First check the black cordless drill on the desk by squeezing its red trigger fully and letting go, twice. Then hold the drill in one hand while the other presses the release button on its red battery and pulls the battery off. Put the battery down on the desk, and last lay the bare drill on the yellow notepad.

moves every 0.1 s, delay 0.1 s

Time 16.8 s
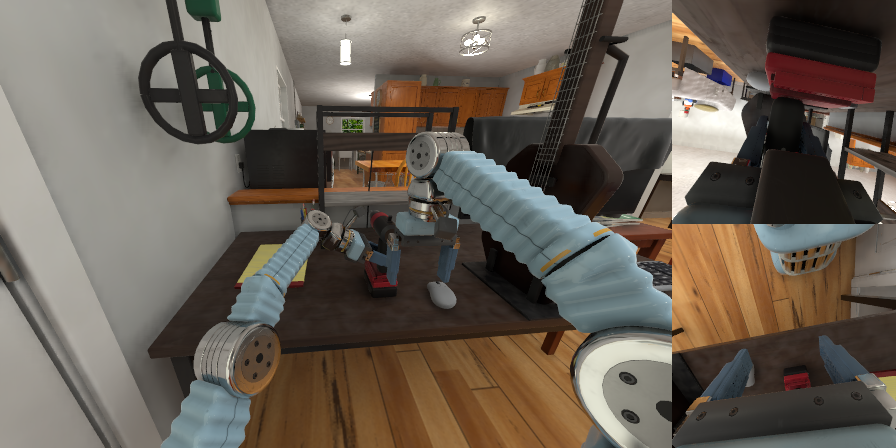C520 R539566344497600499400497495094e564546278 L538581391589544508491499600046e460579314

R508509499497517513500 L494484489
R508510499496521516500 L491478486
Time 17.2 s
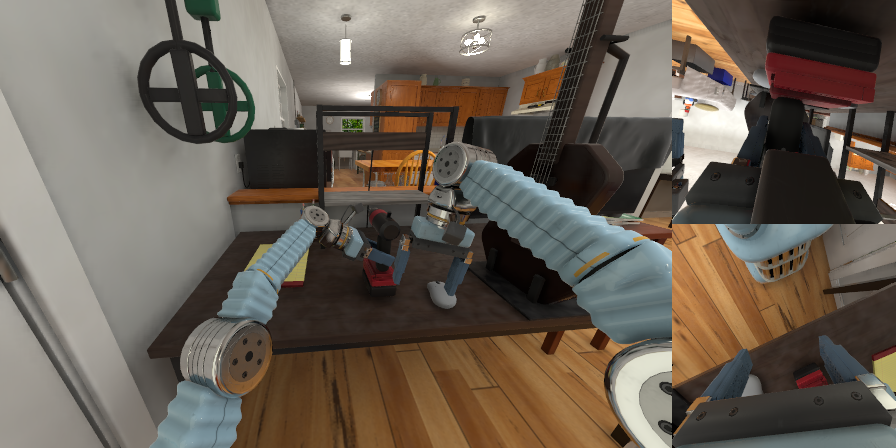C520 R542570344477597497405478521094e569546273 L535576387589545508491501600046e457574311

R502506502493523516500 L484477489506503498500
R499504503492523516500 L482482491508504497500
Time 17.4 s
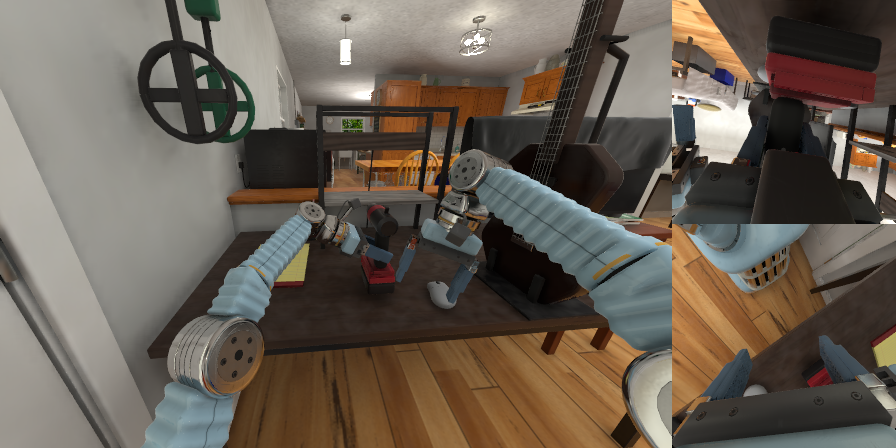C520 R543572345463593497414467540094e571547272 L532571385590543507494496600046e454571309

R499502504492523516500 L481488493510505497500
R497500505491522516500 L481491494512506497500
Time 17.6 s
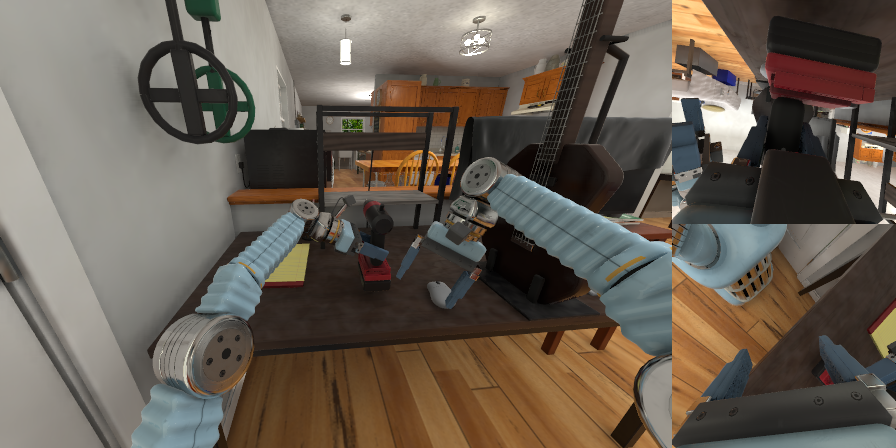C520 R543573345455589498423462551094e572547271 L530570384591541507496492600046e451569307

R497499506490522515500 L481492494512506497500
R495498507489522515500 L483493494513507497500
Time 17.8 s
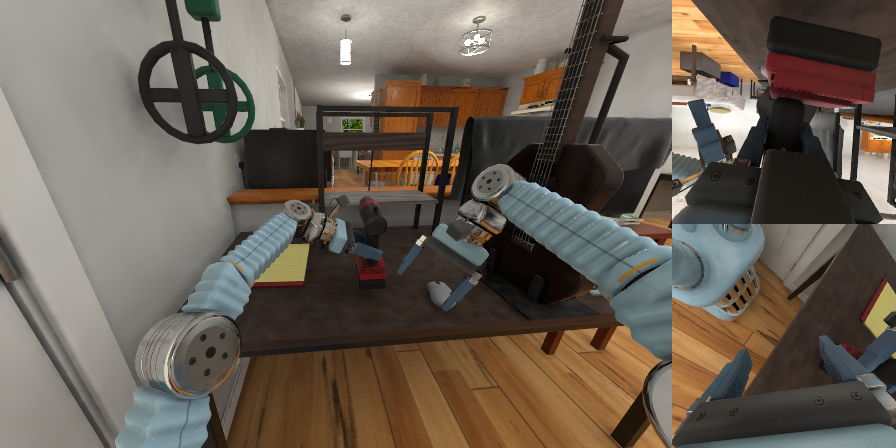C520 R542573347444583500439459568094e573547270 L525569383592538506501482598046e447567306

R495496508489522515500 L483494494513506497500
R495495509489521515500 L484494493513506497500
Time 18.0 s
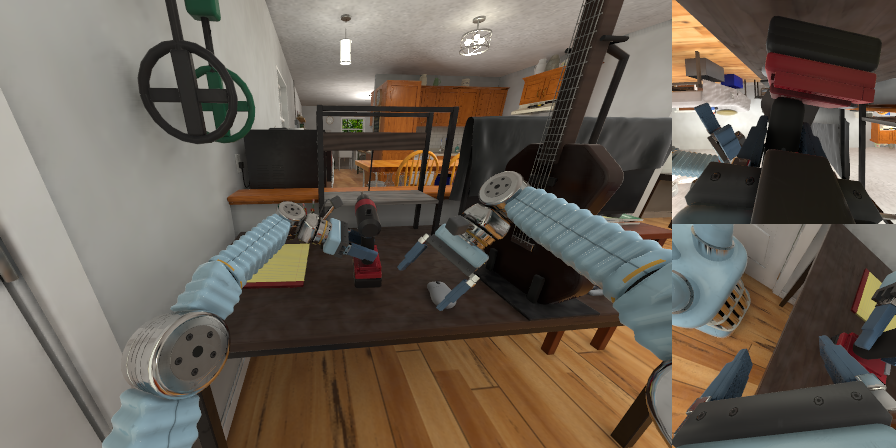C520 R541572349436577503454459579094e574547270 L522569382593536505505473596046e444566305

R495494510488521515500 L486495492512506497500
R495494511487521516500 L487496492513506497500
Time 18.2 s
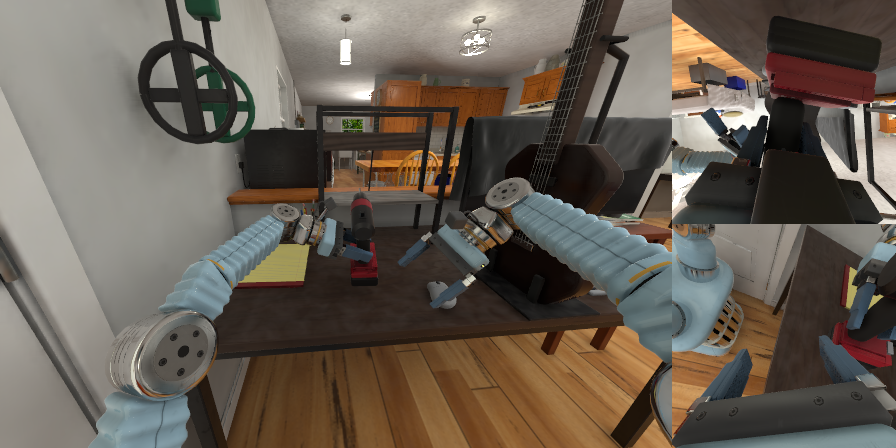C520 R541572351429570506470462588094e575547269 L520569381594534504508465593046e441565304

R495493513487521516500 L489496492513506497500
R495493514487520515500 L489495491513505497500
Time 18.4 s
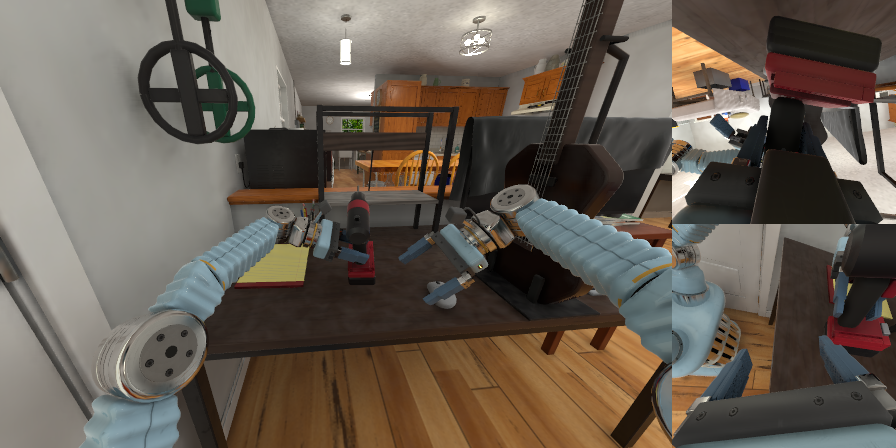C520 R540571354423563511487468594094e575547269 L518569380595531503511457590046e438564303

R495493514487520515500 L491496490513505497500
R495493515486520515500 L492497490513505497500
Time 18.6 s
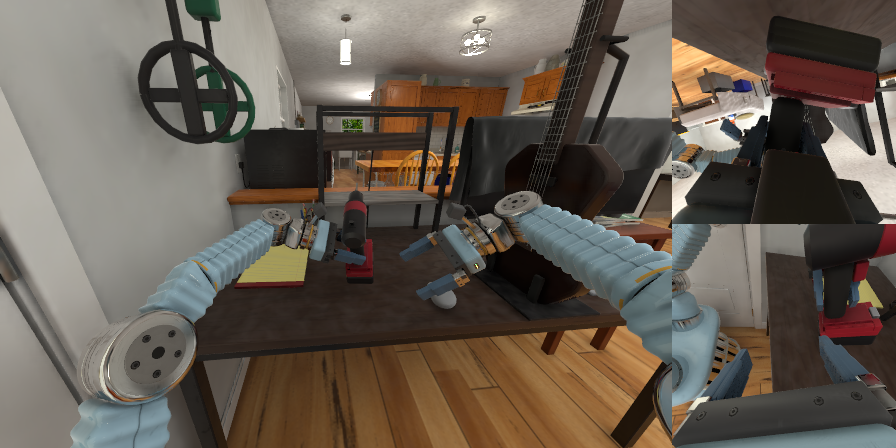C520 R539570357419556516502476597094e576547269 L517569378596529503513449585046e435563301

R496492516486520516500 L493498489513505497500
R496492517485519516500 L494499489513505498500
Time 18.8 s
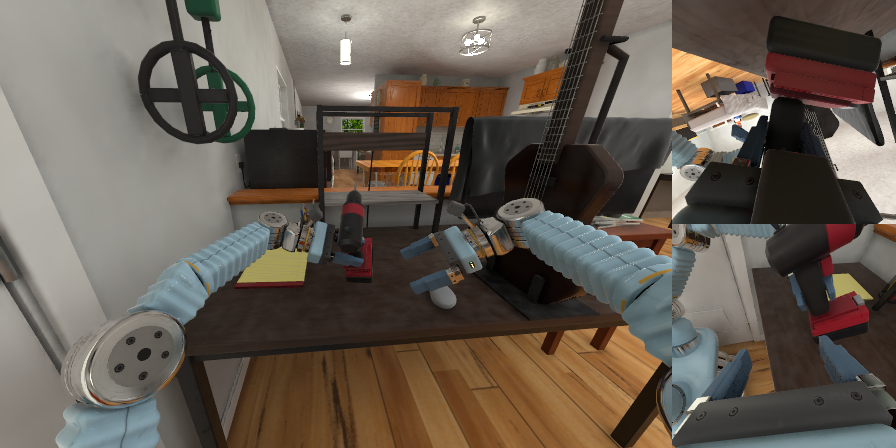C520 R539569360416551520514484598094e576547269 L516569377596528502514444581046e433563300

R496492517485519516500 L494499488513504498500
R497493518485519516500 L496499488513504498500
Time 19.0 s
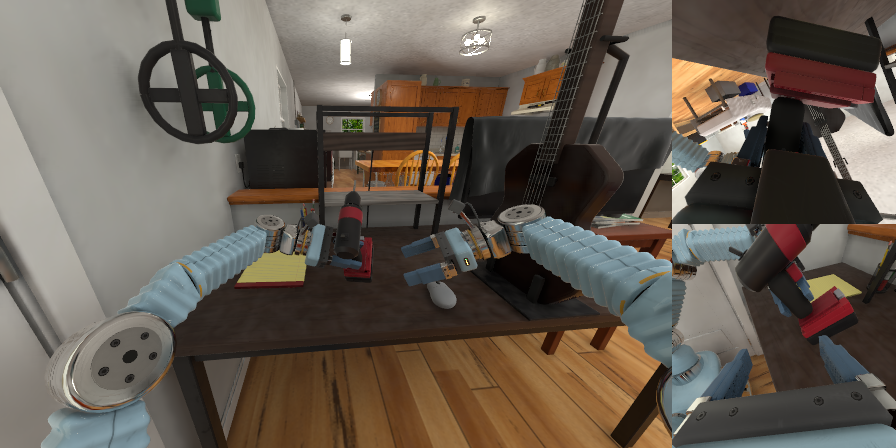C520 R538567364414543528530500595094e576548269 L515570374597526502516435574046e431562298

R498493519486519516500 L497500488513504498500
R499494519486518517500 L499501488513504498500
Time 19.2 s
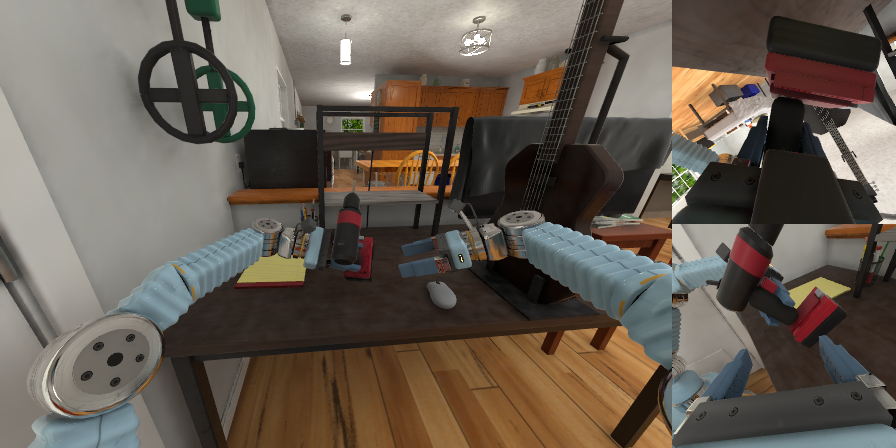C520 R538566369413536535542513590094e576548269 L514571372597525502517428567046e429561297

R499494519485518517500 L499502488512504498500
R500495519485518517500 L500502487512504498500
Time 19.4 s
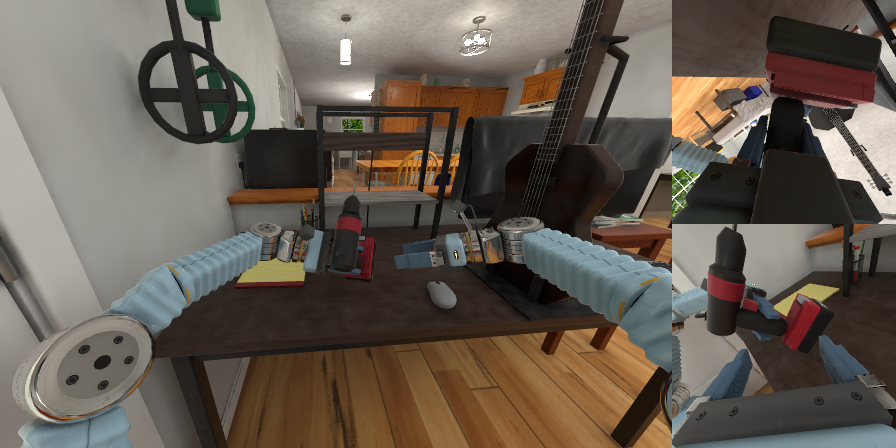C520 R538566371414531540548524585094e576548268 L515572371597524501518424562046e427560295

R500495519485517517500 L500502487512504498500
R501496518486517517500 L501501488511503499500
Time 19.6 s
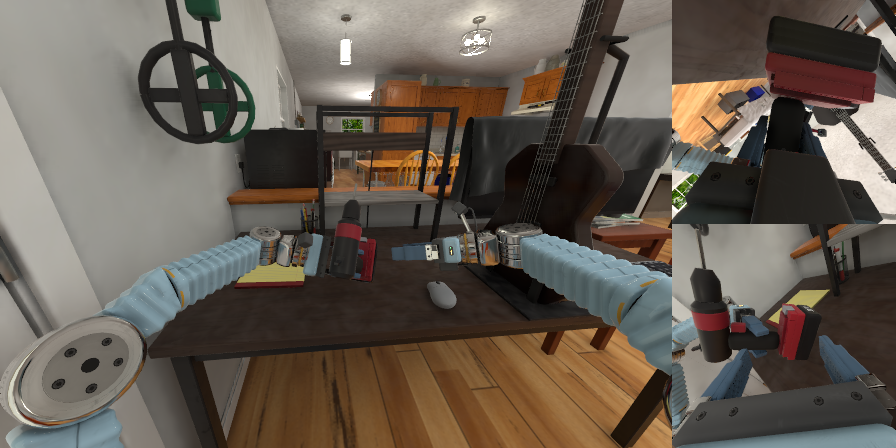C520 R538565375416526547553538575094e576548268 L515573369597522501518419555046e426560294

R501497516487515516500 L501501490509503499500
R501498512490512512500 L501500493506502499500
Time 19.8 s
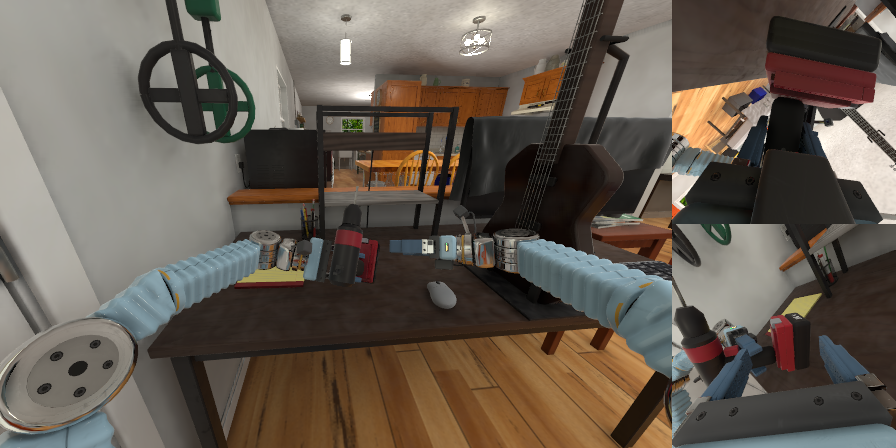C520 R538565379418521554556551566094e576547268 L515574367598522500519415549046e425559293

R500498508493508508500 L500498495504501499500
R500498504497504504500
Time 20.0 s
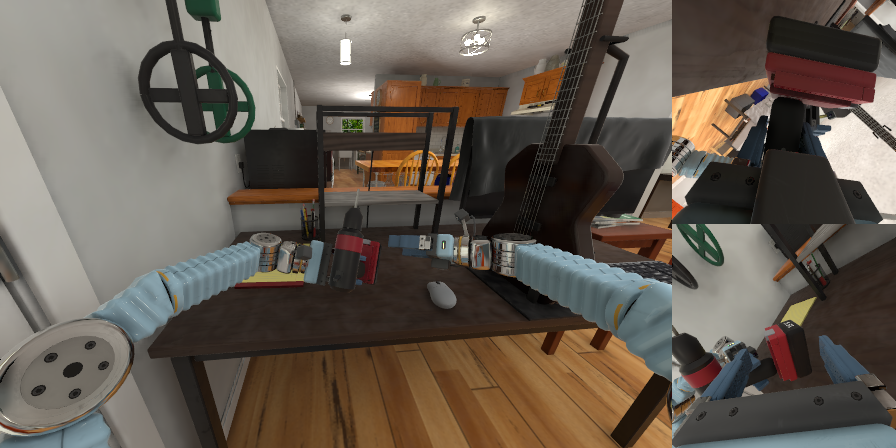C520 R538565381421519558556559558094e576547268 L515574366598522500519414546046e425559293

hold
hold
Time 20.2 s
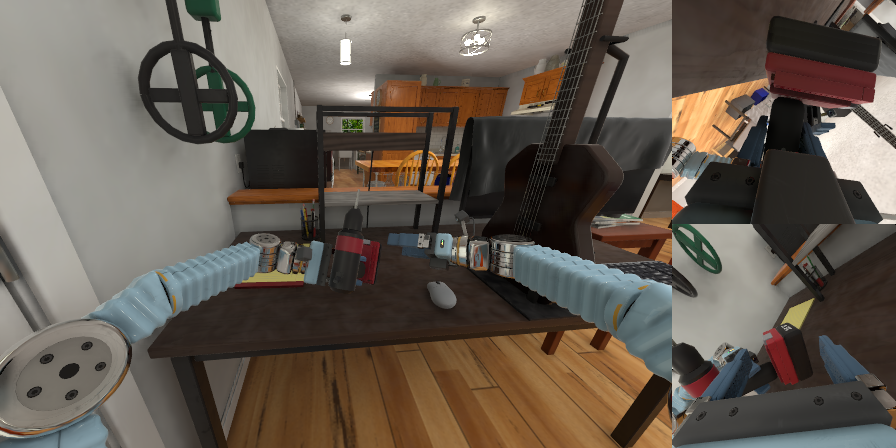C520 R539565382421518558556559558094e576547268 L515574366598522500519414546046e424559293

hold
R499498498
hold
R497499500
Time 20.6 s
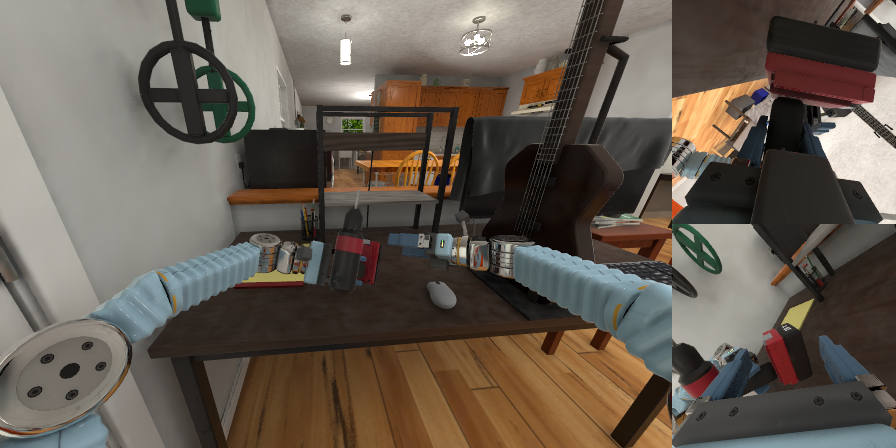C520 R539565382421518558556559558094e576547267 L515574366598522500519414546046e424559293

R493500503
R486501508
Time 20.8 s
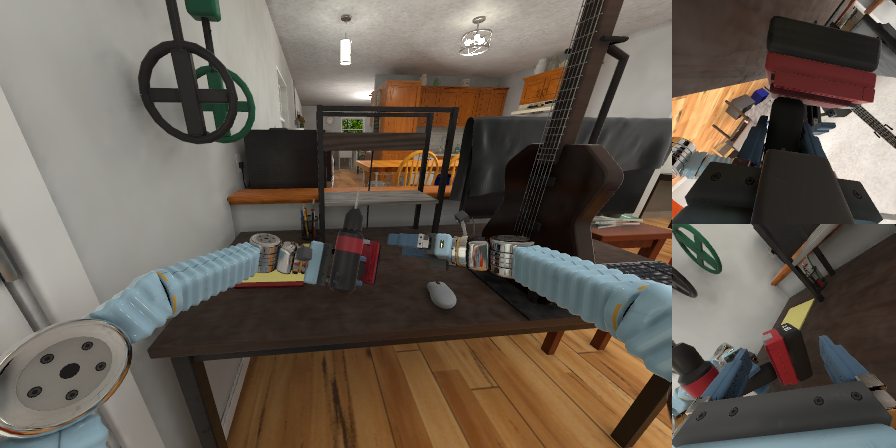C520 R537565383421518558556559558094e576547268 L515574366598522500519414546046e424559293

R480502513
R476503515
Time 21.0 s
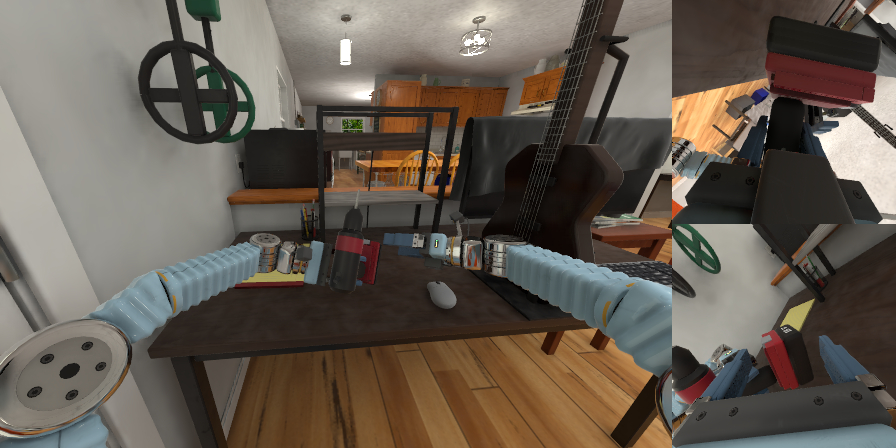C520 R534566385421518558556559558094e575548271 L515574366598522500519414546046e424559293

R476504515499501500500
R478503513
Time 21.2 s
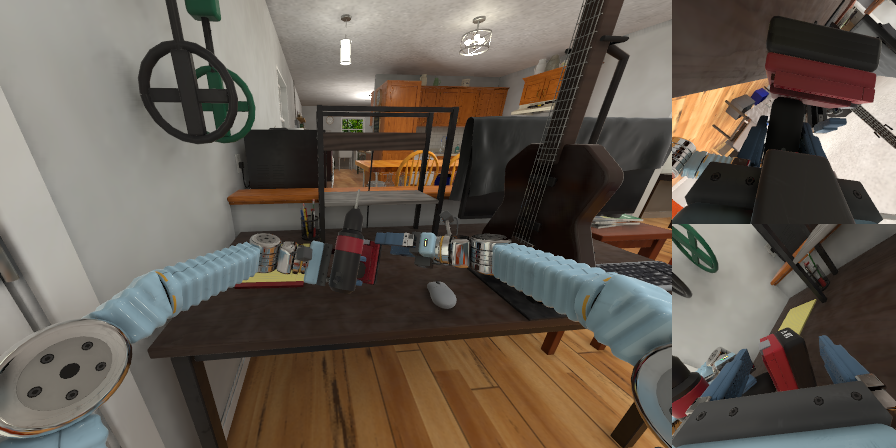C520 R530567388421519558556559558094e574548274 L515574366598522500519414546046e425559293

R481502512 L499496498
R485501509
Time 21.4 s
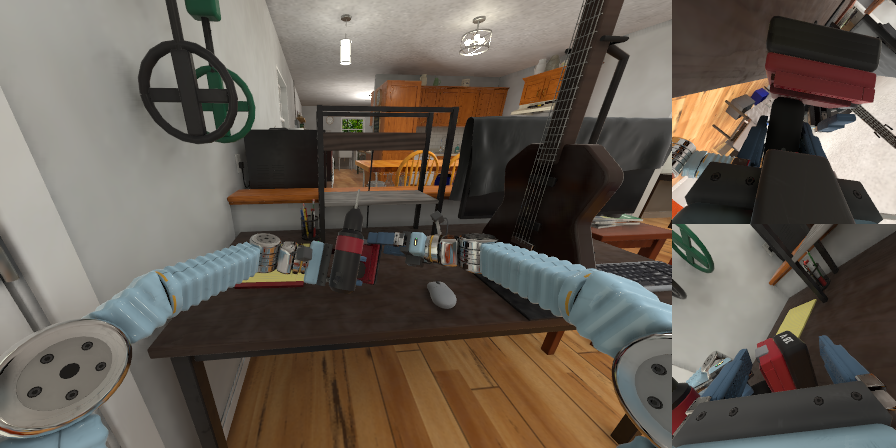C520 R525568391421519558557559557094e573548276 L515575366598522500519414546046e425559292

R490501506
R495499502
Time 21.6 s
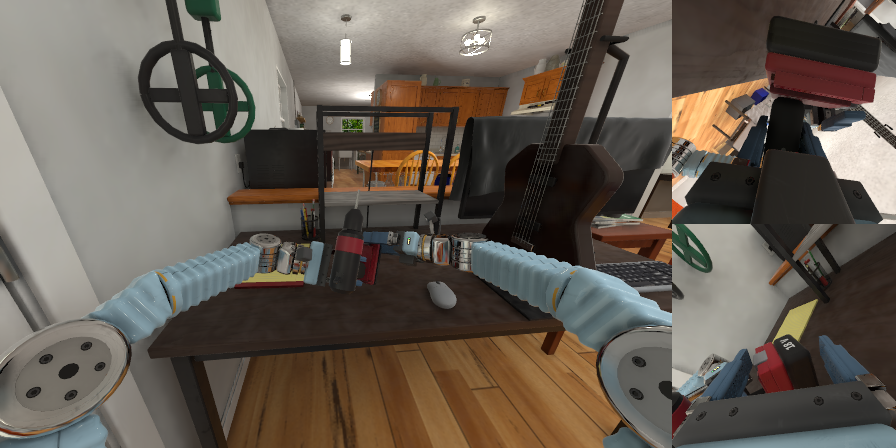C520 R524569392421519559557559557094e573549278 L515575366598522500519414546046e424559292

R497498500
hold
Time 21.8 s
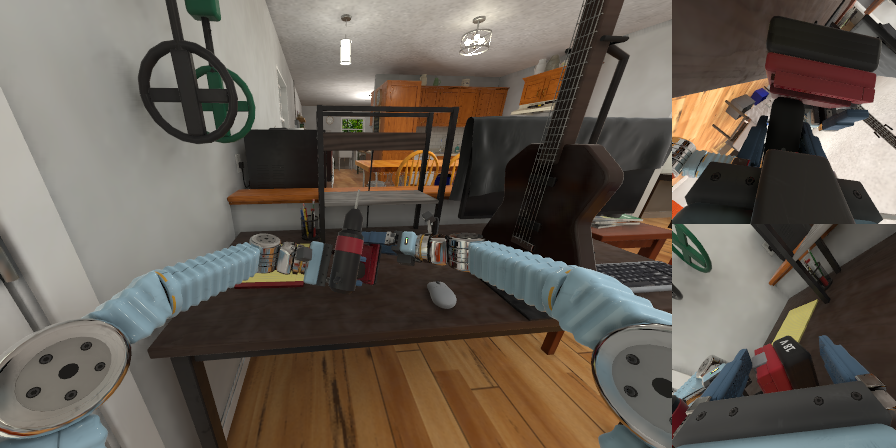C520 R523569393421519559557559557094e573549278 L515575366598522500519414546046e424559292

R499498499501500500496
hold
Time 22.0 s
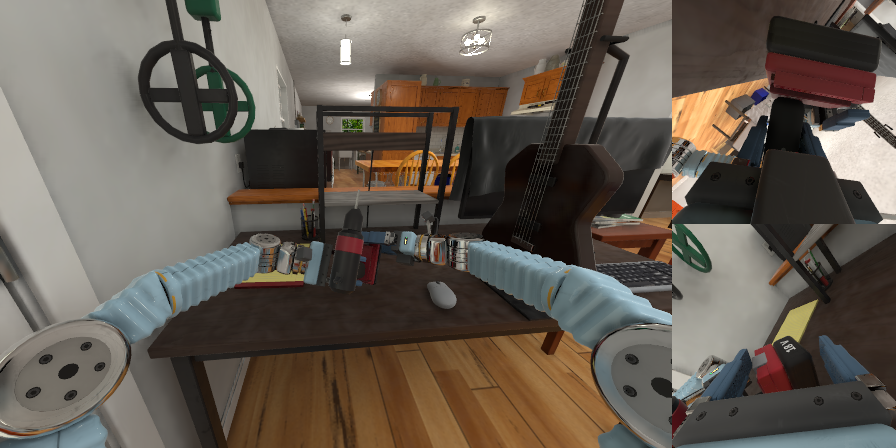C520 R523568393421518558556559558090e572549278 L515575366598522500519414547046e424559292

R501499499500500500460
R501499499500500500460
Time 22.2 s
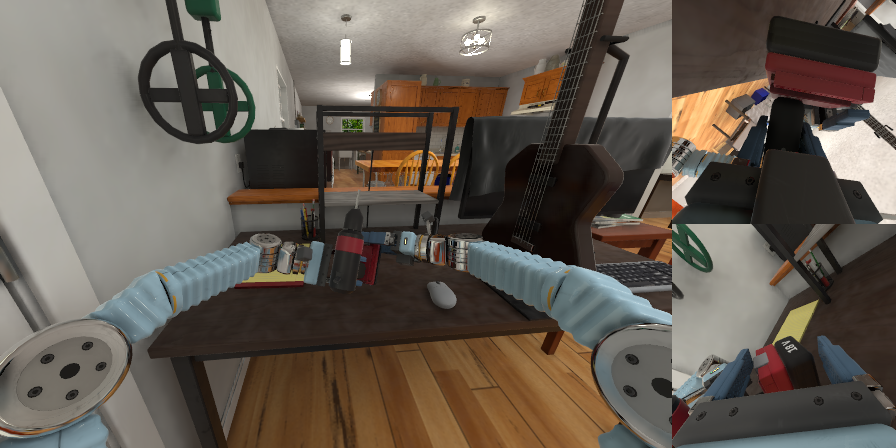C520 R523568393421518558556559558074e573549278 L516575365598522499520414547046e425559293

R500499499500500500490 L498495499501500499500
R499499500500501500490 L499496500
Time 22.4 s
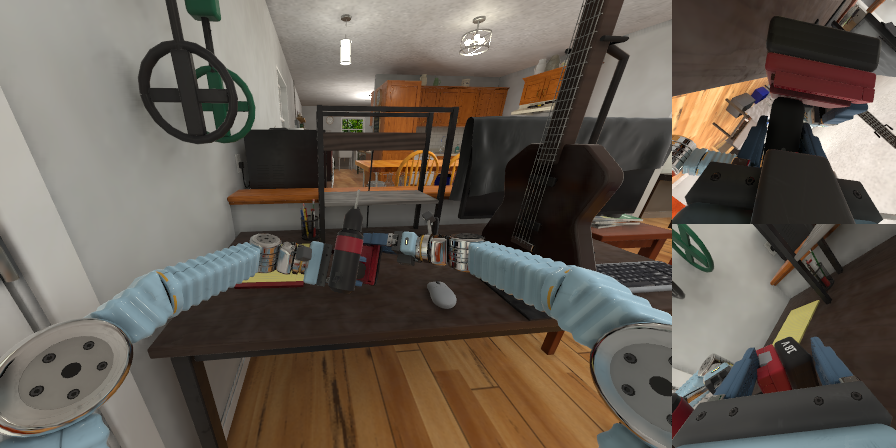C520 R523569393420517558555559559072e573549279 L515575366598521499519414547046e424559293

R499499500499501500490
R499498499499501499490
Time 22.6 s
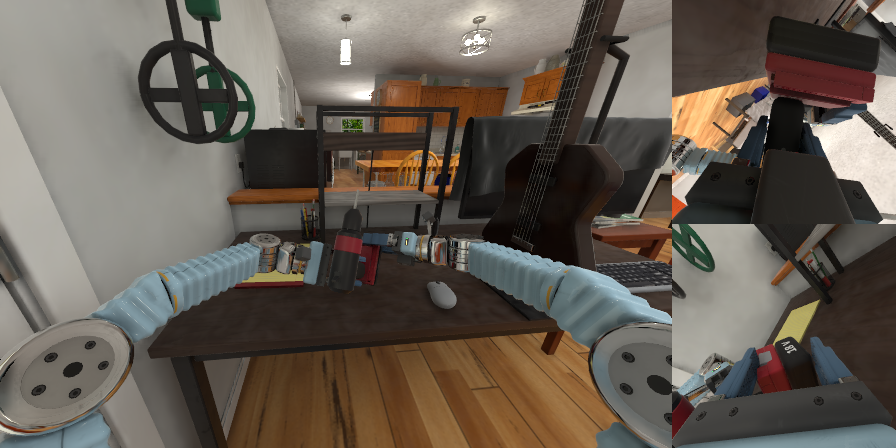C520 R523568393420517557555559559071e573549279 L515575366598521499519414548046e424559293

R498499499499502499490
R498499499499502499490
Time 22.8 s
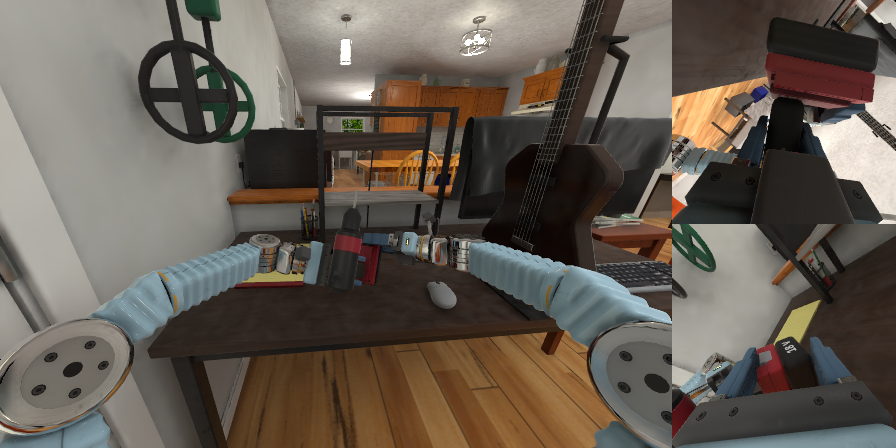C520 R523568393420517557555559559071e573549279 L515575366598521499519414548046e424559293

R498499499499502499490
hold
hold
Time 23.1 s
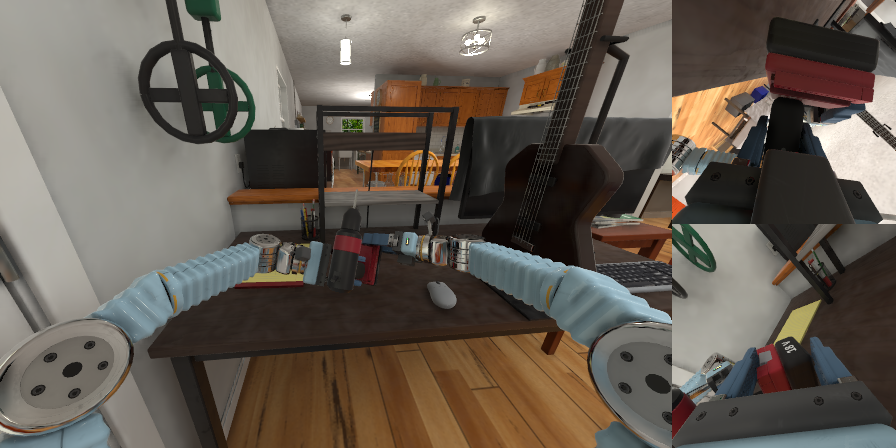C520 R523568393420517557555559559071e573549279 L515575366598521499519414547046e424559293

R497496495
R495493491
R493490489
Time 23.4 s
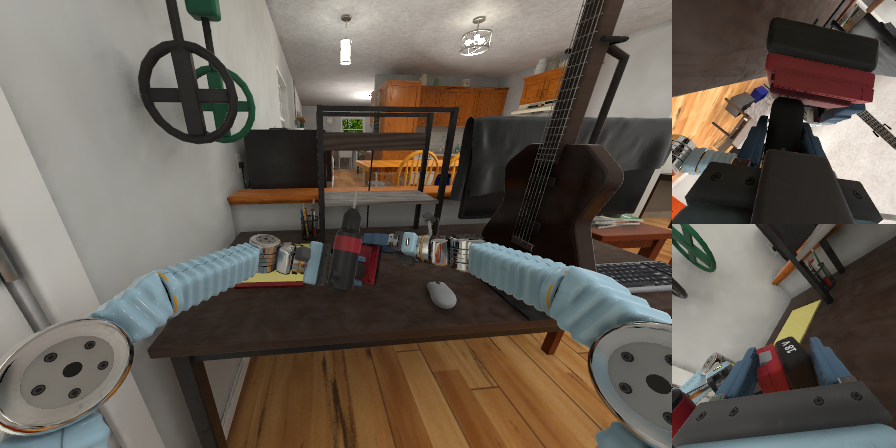C520 R524568392420517558556558559071e573549277 L515574365598520498519414547046e424559293

R493489491
R498483503
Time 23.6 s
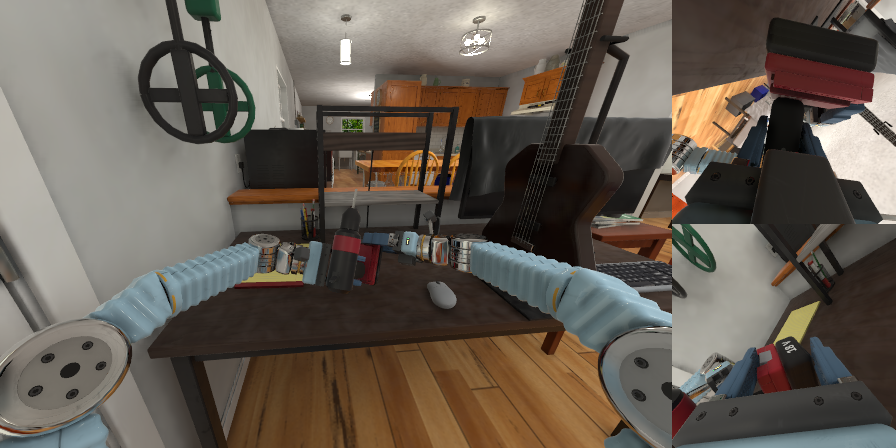C520 R524567391421518559557557559071e573548276 L515574365598520498519413546046e424559293

R502479515
R504480517
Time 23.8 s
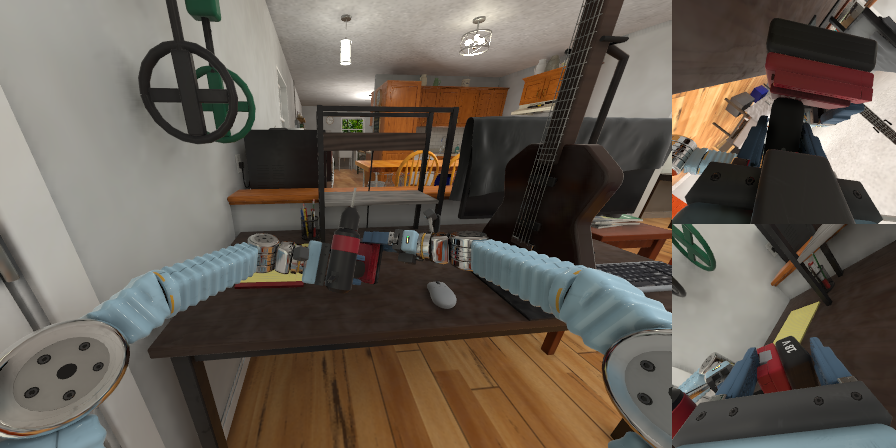C520 R524564393420519557556558559071e572549279 L515573366598520500517412545046e424559293

R504486512
hold
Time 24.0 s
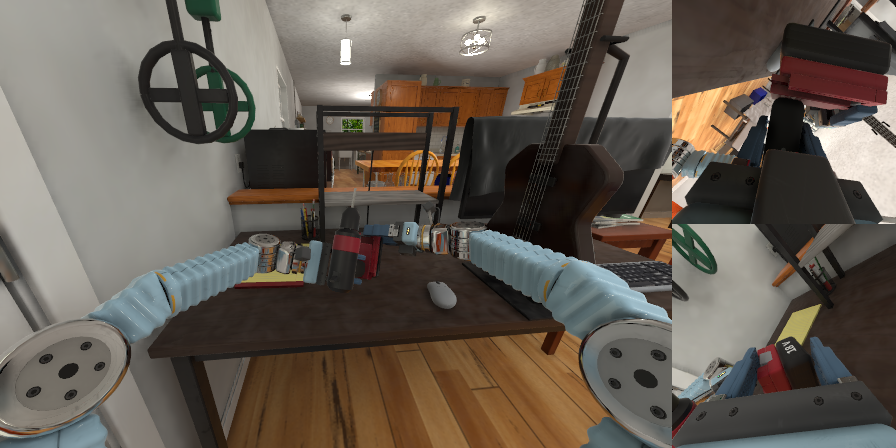C520 R525562396420519557555559559071e572550282 L515574366598521501518413546046e424559293

hold
R500496501
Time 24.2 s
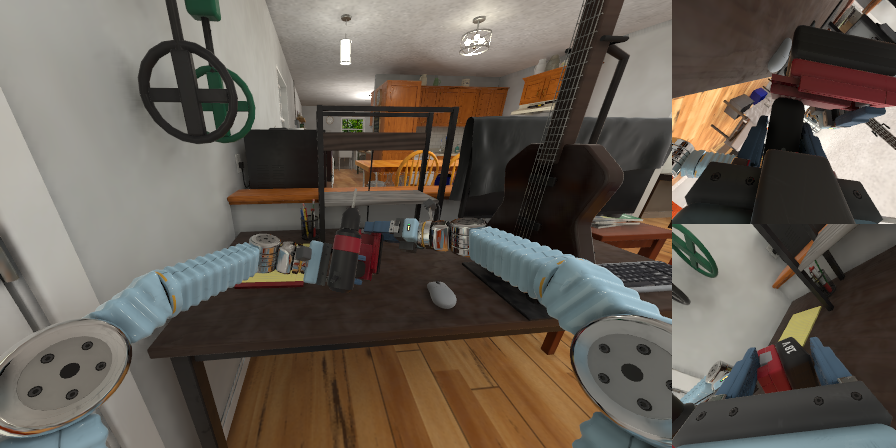C520 R525561396420518557555559559071e572550282 L515574366598521501518413546046e424559293

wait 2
R504489502501502501500
R507482504502502502500
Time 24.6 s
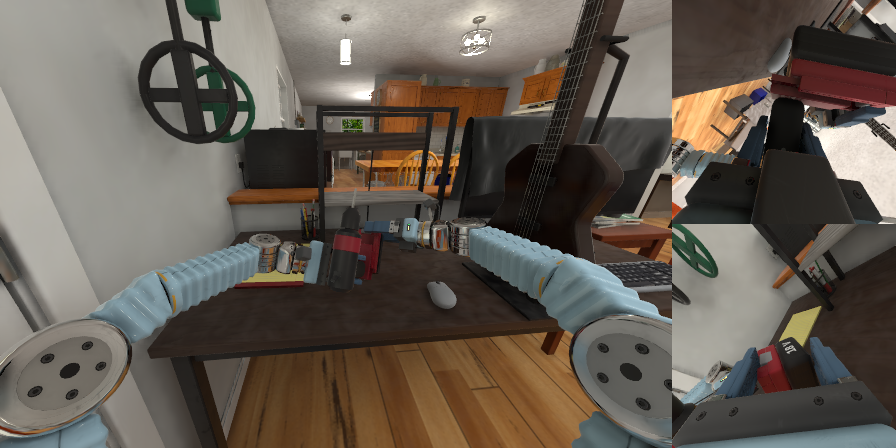C520 R525561396420518557555559559071e572550282 L515574366598521500518413546046e424559293

R507477506
R505478508
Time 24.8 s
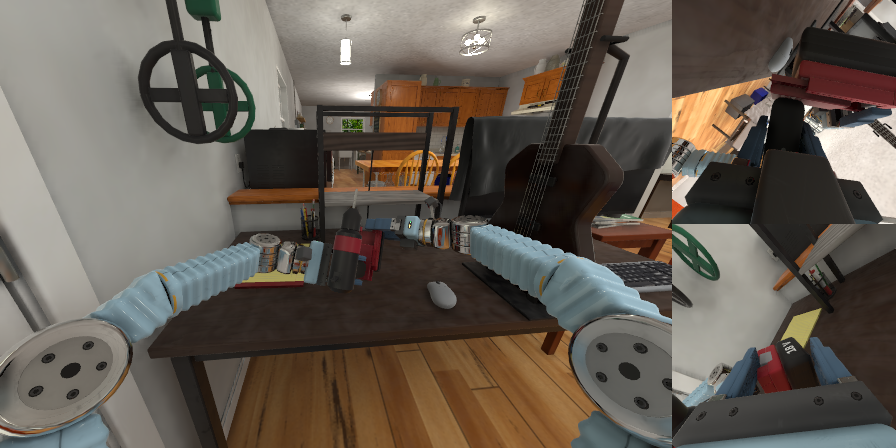C520 R526558397420517558555559559071e571550283 L516574366598521500519413546046e425559293

R504478509
R504479509
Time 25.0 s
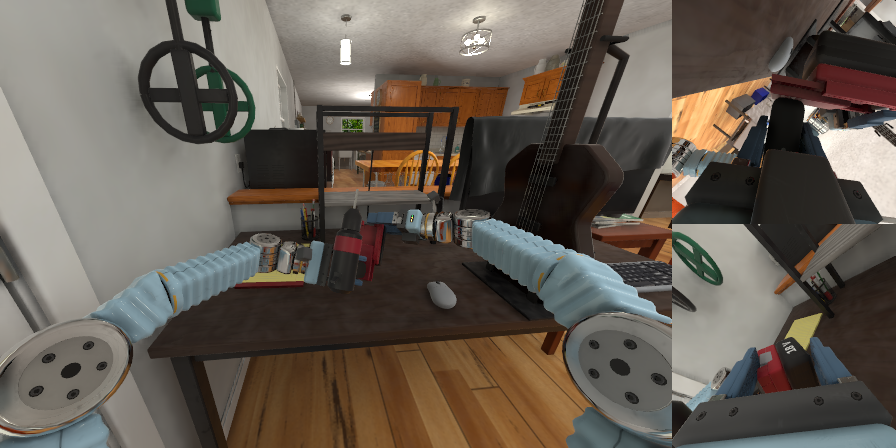C520 R527553400420516558555559559071e571551285 L516574366598521500519413546046e425559293

R504477509
R504476510
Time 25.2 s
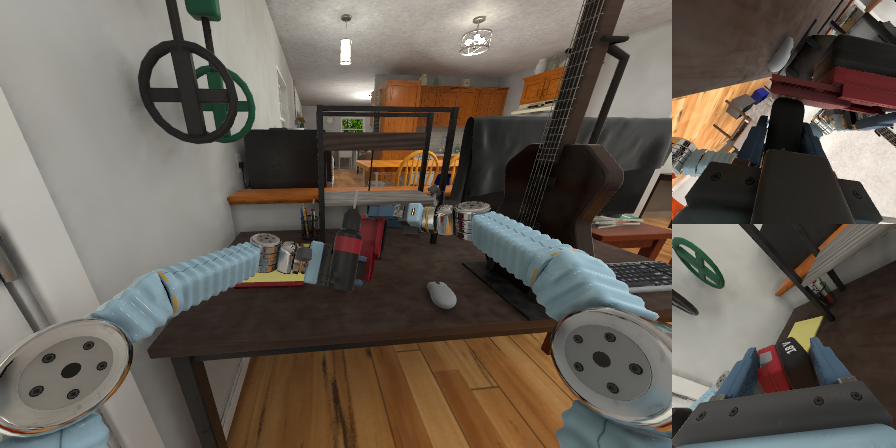C520 R528550402420517558555559559071e570552288 L516574366598521500519413546046e425559293

R506476513
R506480514
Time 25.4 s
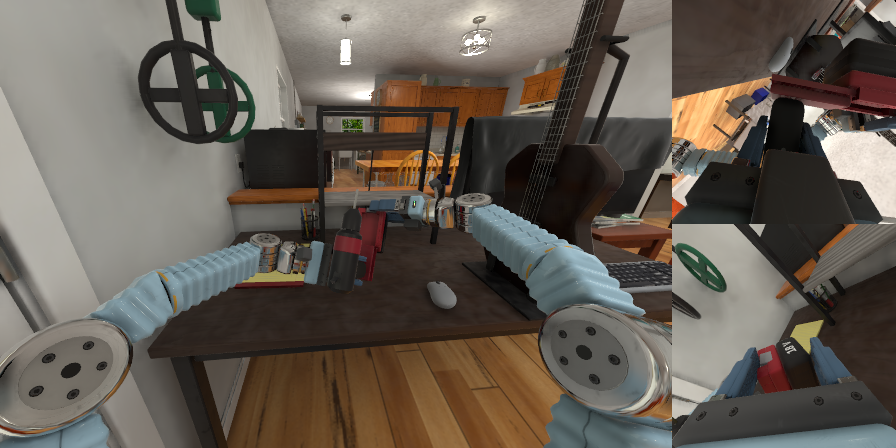C520 R529545404421517558556559559071e569553292 L515574366598521500519413546046e424559293

R505485513
R504489510
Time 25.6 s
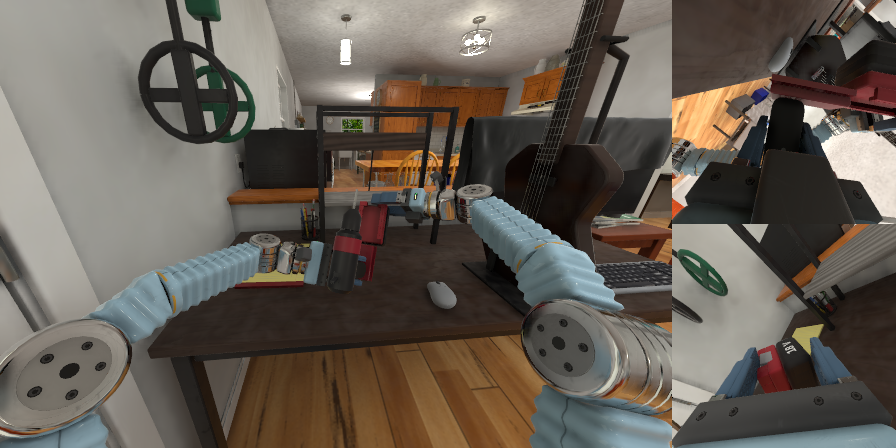C520 R531543407421517558556559559071e568556296 L515574366598521500519413546046e424559292

R502493506
hold
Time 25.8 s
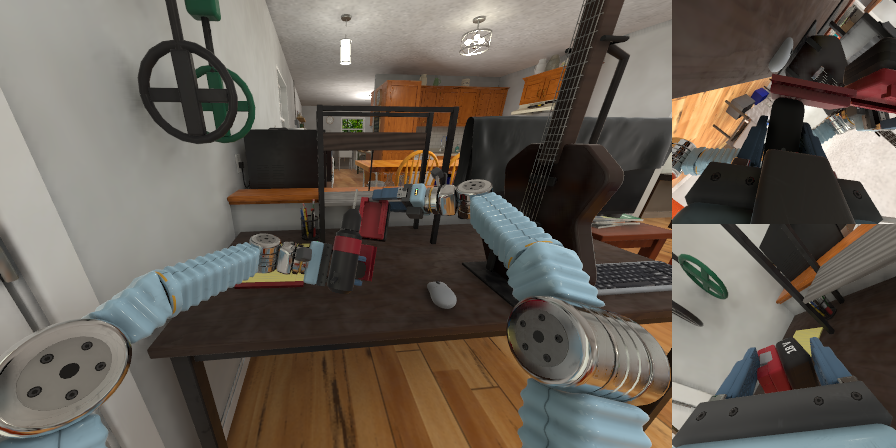C520 R531542409421516559556559559071e567557299 L515574366598521500519413546046e424559292

hold
hold
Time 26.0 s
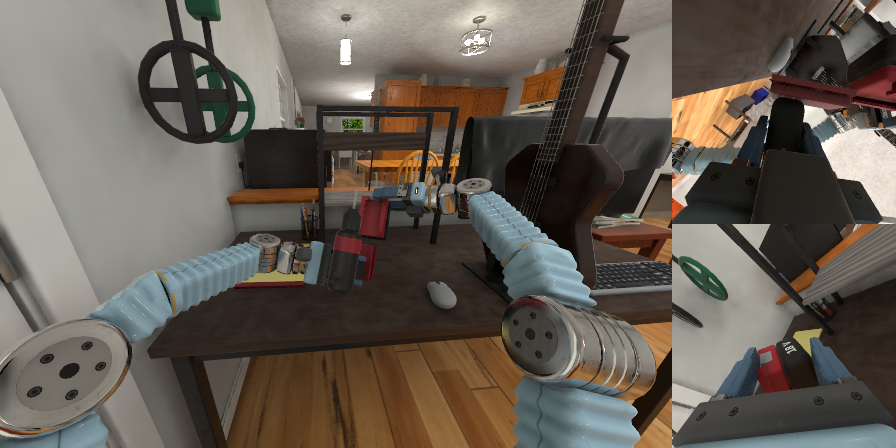C520 R531542409421516559556559559071e567557299 L515574366598521500519413546046e424559293

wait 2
R499497497
R499496497
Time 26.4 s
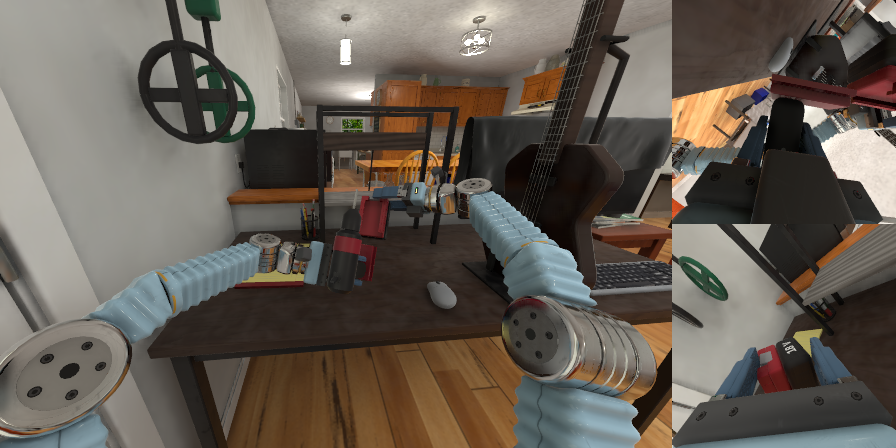C520 R531542409421516559556559559071e567557299 L515574366598521500519413546046e424559292

R498495497
hold
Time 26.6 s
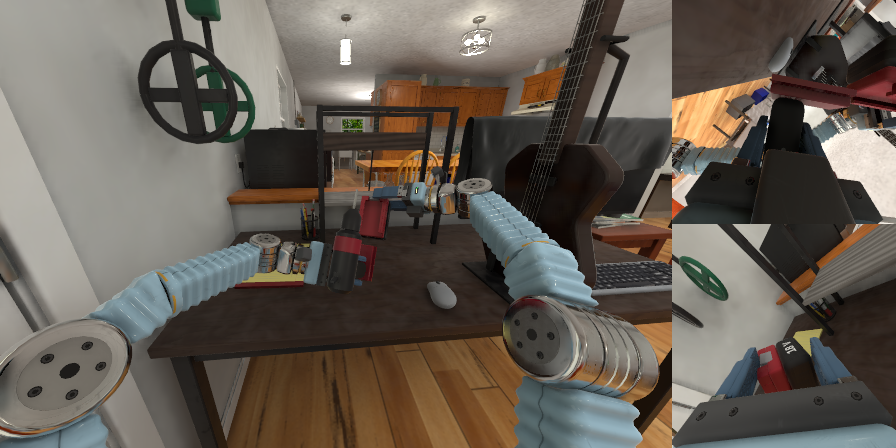C520 R531541409421516559555559559071e567557299 L515574366598521500519413546046e424559293

R499497498
hold
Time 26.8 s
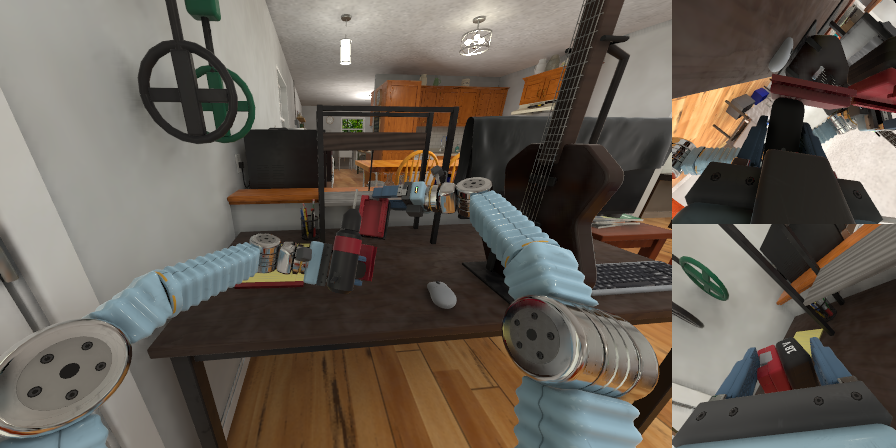C520 R531541409421516559555559559071e567557299 L515574366598521500519413546046e424559293

hold
L495497499
L489498500
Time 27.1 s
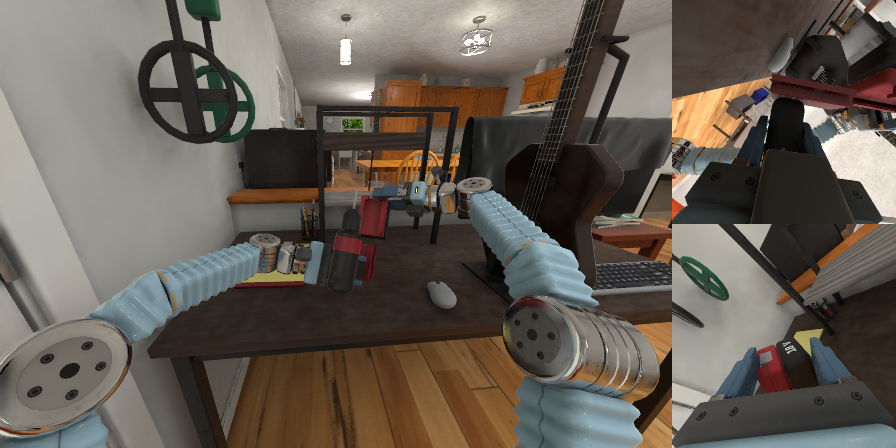C520 R531541409421516559555559559071e567557298 L515574366598521500519413546046e424559292

L478499503500500500500
L467501506500500501500
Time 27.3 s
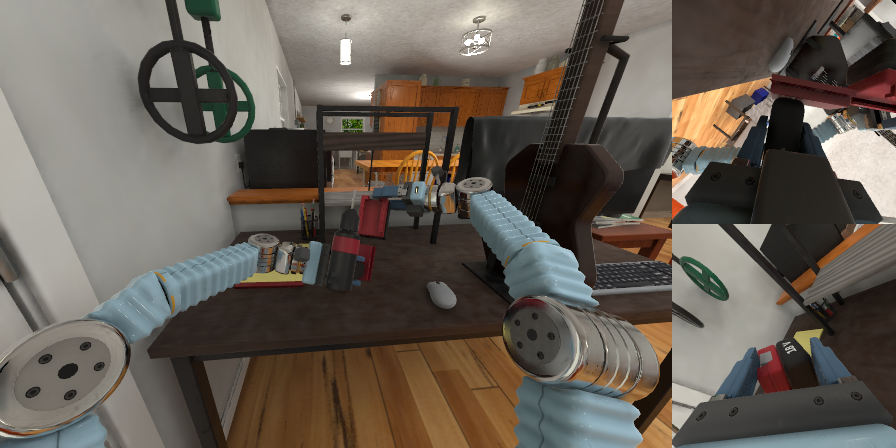C520 R531541409421516559555559559071e567557299 L512575366598521500519413545046e423559292

L462504510502499504500
L464506514505499508500
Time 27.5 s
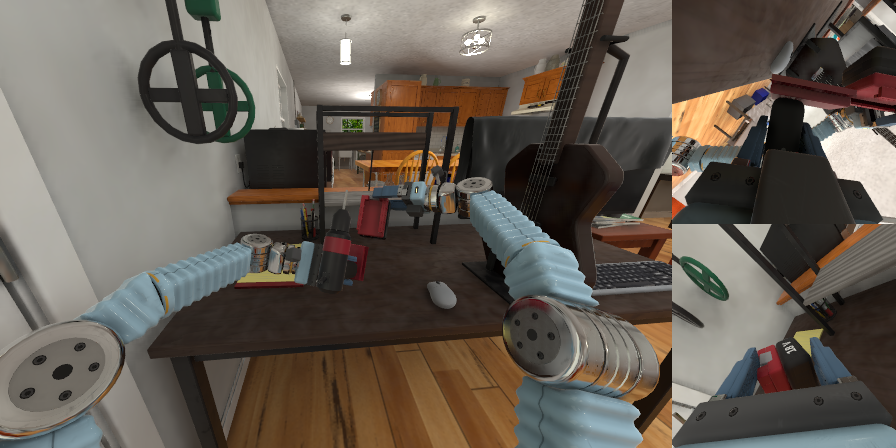C520 R531541409421516559555559559071e567557298 L506576368598522500520413545046e421560292

R500498498502500501500 L470508518508498512500
R501498497504500501500 L476510521511498516500
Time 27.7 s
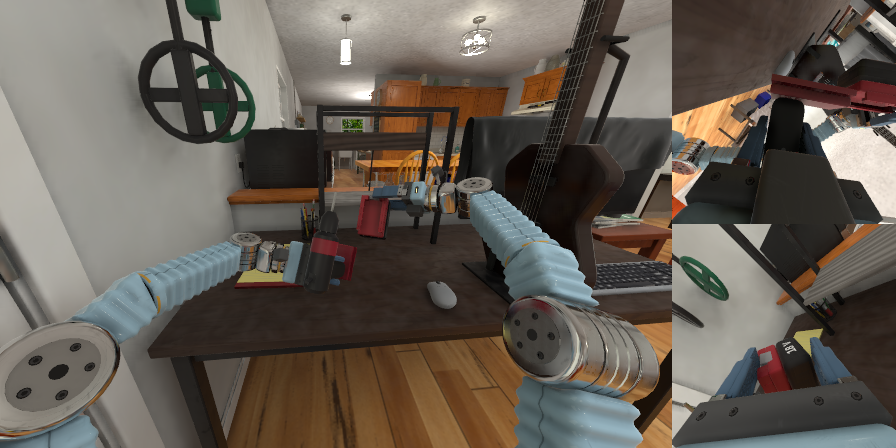C520 R531541409421516559556559559071e568557298 L500577371596528502525412541046e421560293

R503499496508499501500 L479510523512497519500
R504500494512500501500 L478509524513497519500
